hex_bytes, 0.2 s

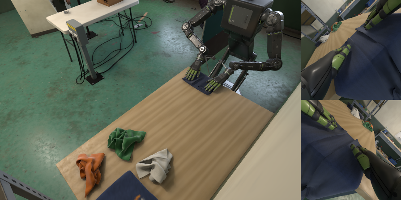R 331 1077 1179, -10 99 -14, -56 -17 -81, 31, tips 56 104 75, 27 144 97, 4 155 99, -18 146 97, -40 123 85. L 459 1079 1041, -17 98 -12, 84 21 50, 29, tips 56 -104 74, 26 -143 98, 4 -153 102, -18 -145 98, -40 -123 85. Base. Camera 1849, -3 76 65, 100 5 0

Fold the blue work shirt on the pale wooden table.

800800800800800800D588008008008008008008017EE8137FF7FA80E800800800800800800800800800BAC8008008007FB7FA7E8800800800800800800800800800800800800
